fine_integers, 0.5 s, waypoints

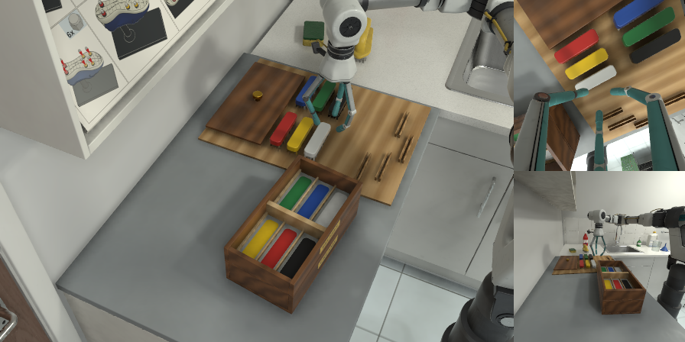R 432 -371 112, 1 2 -100, -93 -37 -2, 50, tips 0 -31 199, 27 15 199, -27 15 200. Base. Camera 301 682 1087, 20 -64 -74, -96 -29 0
43177,-37119,11173,-25849,17521,10,4976,0,-3131,19947,2732,1547,19940,-2704,1543,19961,0,0,0

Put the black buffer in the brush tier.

42754,-54334,6558,-20443,23768,-42,4965,0,-3136,19943,2684,1535,19932,-2674,1521,19965,8,-29,0
